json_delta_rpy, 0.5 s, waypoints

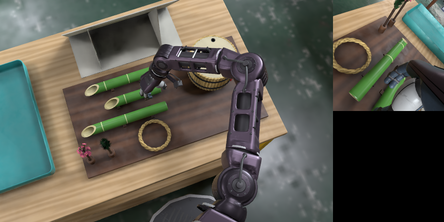R 408 -405 129, -20 -21 -96, 60 74 -29, 44, tips 13 11 105, 20 68 105, 6 68 105, -8 34 55, -18 33 50. Base. Camera 174 10 1354, 13 -28 -95, -89 -45 1

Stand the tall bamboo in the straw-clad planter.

{"arm": {"position": {"x": 22.4, "y": 62.3, "z": -18.3}, "rotation": {"roll": -1.3, "pitch": 7.3, "yaw": 33.9}, "grip": 0.55, "thumb": {"thumb_x": -0.1, "thumb_y": -0.2, "thumb_z": 0.0}, "index": {"index_x": 0.0, "index_y": -0.2, "index_z": -0.8}, "middle": {"middle_x": 0.0, "middle_y": -0.6, "middle_z": 0.5}, "ring": {"ring_x": 0.0, "ring_y": 0.2, "ring_z": 0.1}, "little": {"little_x": -0.3, "little_y": 0.5, "little_z": -0.5}}, "base": {"forward": 0.0, "left": -0.1, "turn_left": 0.0}}
